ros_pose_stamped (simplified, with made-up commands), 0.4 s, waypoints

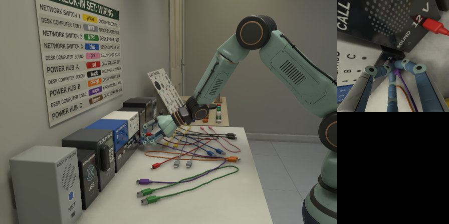R 612 -165 38, 85 15 -51, -51 -4 -86, 5, tips 0 -2 143, 13 6 145, -14 6 143. Base. Camera 317 822 381, 18 -96 -22, -98 -18 -1
pose: {position: {x: 0.6115, y: -0.1653, z: 0.0381}, orientation: {x: -0.651, y: 0.574, z: -0.310, w: 0.388}}
gripper: {position: 0.0049}
thumb: {thumb_x: 0.0000, thumb_y: -0.0020, thumb_z: 0.1432}
index: {index_x: 0.0128, index_y: 0.0060, index_z: 0.1446}
middle: {middle_x: -0.0138, middle_y: 0.0064, middle_z: 0.1432}
base: {forward: 0.0000, left: 0.0000, turn_left: 0.000}

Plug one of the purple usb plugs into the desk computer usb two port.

pose: {position: {x: 0.6219, y: -0.1637, z: 0.0367}, orientation: {x: -0.651, y: 0.573, z: -0.310, w: 0.390}}
gripper: {position: 0.0056}
thumb: {thumb_x: 0.0000, thumb_y: 0.0101, thumb_z: 0.1342}
index: {index_x: -0.0112, index_y: -0.0070, index_z: 0.1286}
middle: {middle_x: 0.0082, middle_y: -0.0046, middle_z: 0.1302}
